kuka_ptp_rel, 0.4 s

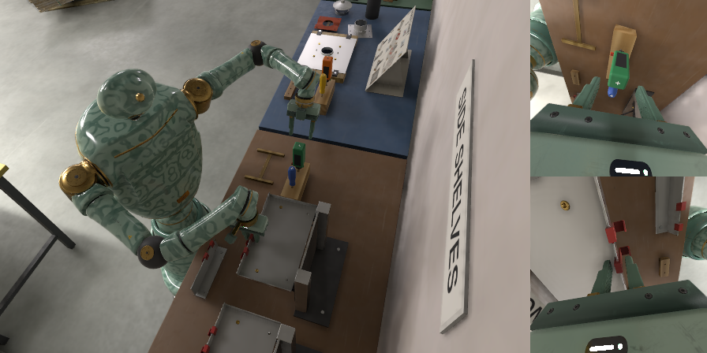R joints 82 5 -65 79 121 -138 9, 508 4 221, 1 1 -100, -93 -35 -1, 24. L joints 72 91 -56 110 140 -105 -17, 392 427 268, 10 -29 -95, 94 35 -1, 64. Torso joints 321. Base. Camera 953 -346 1273, -43 43 -80, 77 63 -7

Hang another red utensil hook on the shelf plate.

R: PTP_REL {A1 4.45, A2 4.84, A3 -2.80, A4 7.57, A5 8.02, A6 -0.14, A7 5.43}
R: GRIP(28.2)
L: PTP_REL {A1 0.03, A2 0.01, A3 0.03, A4 0.15, A5 -0.01, A6 -0.02, A7 0.16}
